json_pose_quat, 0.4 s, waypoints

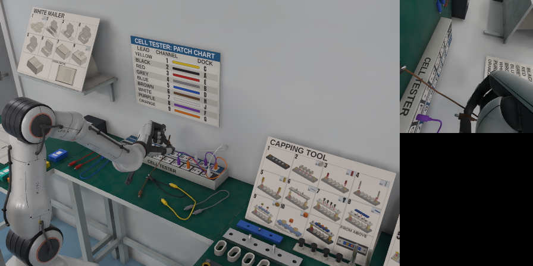R 684 -170 151, 71 -59 -37, 68 70 20, 0, tips 25 52 154, 26 79 156, 10 64 89, -15 61 80, -31 60 72. Base. Camera -620 -691 983, 83 26 -49, 29 -96 -1
{"arm": {"position": [0.684, -0.170, 0.151], "rotation": [0.544, 0.362, 0.745, -0.133], "gripper": 0.000, "thumb": [0.025, 0.052, 0.154], "index": [0.026, 0.079, 0.156], "middle": [0.010, 0.064, 0.089], "ring": [-0.015, 0.061, 0.080], "little": [-0.031, 0.060, 0.072]}, "base": [0.000, 0.000, 0.000]}

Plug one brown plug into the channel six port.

{"arm": {"position": [0.740, -0.198, 0.139], "rotation": [0.513, 0.373, 0.737, -0.234], "thumb": [0.026, 0.062, 0.149], "index": [0.028, 0.070, 0.151], "ring": [-0.015, 0.061, 0.079], "little": [-0.030, 0.059, 0.073]}}
